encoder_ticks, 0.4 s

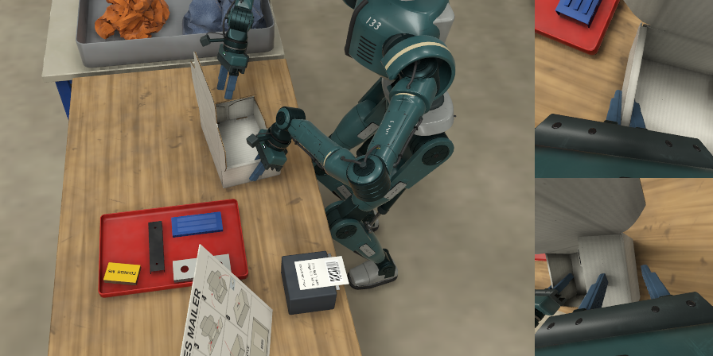R joints 104 32 -112 105 86 -49 67, 498 -45 917, 30 33 -89, 20 -94 -28, 60. L joints 72 53 -94 121 -139 75 -96, 460 207 826, 49 6 -87, 12 -99 0, 9. Torso joints 351. Base. Camera 625 1286 2112, -12 -63 -77, -98 18 0
3231,2411,776,3240,3022,1490,2806,60,2867,2654,980,3429,469,2903,953,9,351,0,0,2048

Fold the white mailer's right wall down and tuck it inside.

3152,2425,757,3277,2778,1615,2932,60,2855,2651,970,3420,448,2889,958,0,351,0,0,2048
